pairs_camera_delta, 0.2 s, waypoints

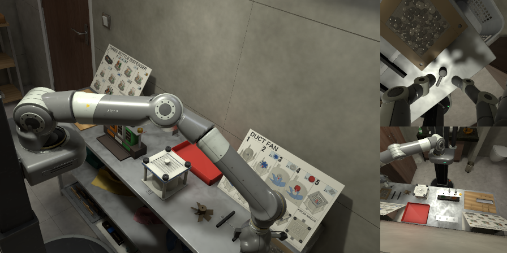R 185 448 1009, -13 81 57, -3 57 -82, 33, tips 0 -29 175, 30 124 157, 0 27 178, -30 124 157. Base. Camera 978, 13 -81 -57

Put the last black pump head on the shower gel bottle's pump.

position x=-1 y=+7 z=+5 rotation rx=+0.0 ry=+0.0 rz=-0.1 grip=-1 thumb thumb_x=+0 thumb_y=+0 thumb_z=+0 index index_x=+0 index_y=+0 index_z=+0 middle middle_x=+0 middle_y=+0 middle_z=+0 ring ring_x=+0 ring_y=+0 ring_z=+0 | base forward=+0 left=+0 turn_left=+0.0
